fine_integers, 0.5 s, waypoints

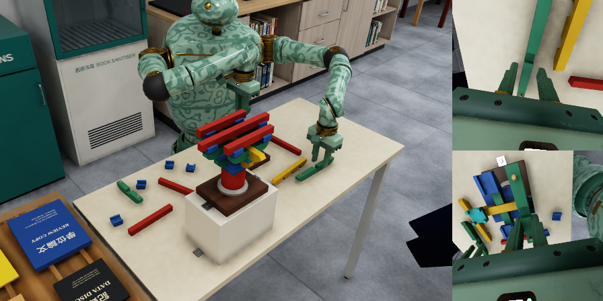R 445 -29 975, 0 0 -100, -95 -32 0, 15. L 635 190 837, 0 1 -100, -96 -29 0, 34. Base. Camera 1509 -569 1642, -74 34 -57, 40 92 3
44536,-2867,97495,25519,-18297,33,1490,63498,18956,83708,-25234,18641,86,3439,0,0,0

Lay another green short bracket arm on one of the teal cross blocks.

44530,-2836,96545,25634,-18282,9,0,63518,18988,81954,-25203,18614,50,3439,-7,10,-1
